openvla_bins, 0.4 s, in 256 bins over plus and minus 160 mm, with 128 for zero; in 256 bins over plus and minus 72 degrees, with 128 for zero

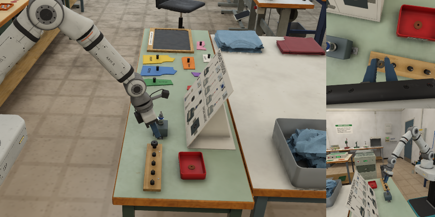R -25 90 1401, 32 77 55, 26 49 -83, 16. Base. Camera 877, 3 -86 -50

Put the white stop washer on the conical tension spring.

137 72 171 128 118 122 29 128 128 128
